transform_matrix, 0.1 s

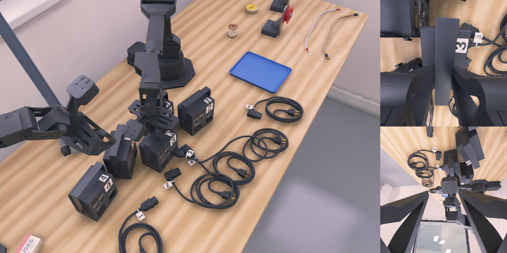R 281 -71 317, 17 64 -75, -98 17 -8, 48. L 281 102 127, 0 1 -100, 100 3 0, 18. Camera 700 -362 928, -34 53 -78, 84 54 0
right matrix: -0.080 -0.983 0.168 0.281 -0.752 0.170 0.637 -0.071 -0.654 -0.075 -0.753 0.317; gripper: 0.048
left matrix: -0.032 0.999 0.003 0.281 0.999 0.032 0.012 0.102 0.012 0.003 -1.000 0.127; gripper: 0.018

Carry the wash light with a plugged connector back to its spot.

right matrix: -0.081 -0.983 0.167 0.281 -0.752 0.171 0.636 -0.071 -0.654 -0.074 -0.753 0.317
left matrix: -0.030 1.000 -0.001 0.283 0.999 0.030 0.022 0.103 0.022 -0.001 -1.000 0.135; gripper: 0.008
